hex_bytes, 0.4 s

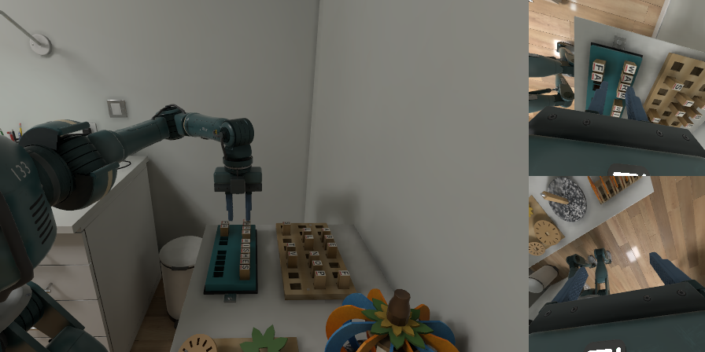R -208 142 -50, 0 100 0, -22 0 -97, 110. L -57 366 665, 1 100 -1, 100 -1 3, 32. Base. Camera 432, 0 36 93, 100 -1 0

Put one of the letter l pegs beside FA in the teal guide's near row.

800800800800800800000799CA780A80A808800B5F800800800
